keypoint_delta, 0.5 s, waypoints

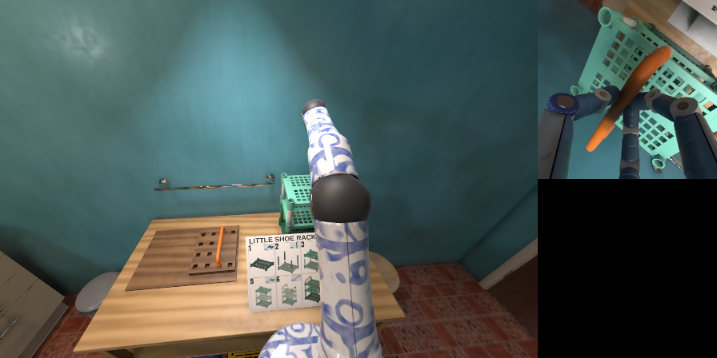R 231 363 586, 38 91 15, -91 40 -8, 9, tips 0 -18 146, 7 8 142, -5 8 142. Base. Camera 826, 0 56 83, 100 0 0

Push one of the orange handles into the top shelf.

R607508520494502501510496502t500522488i485487488m514487488 B500500500
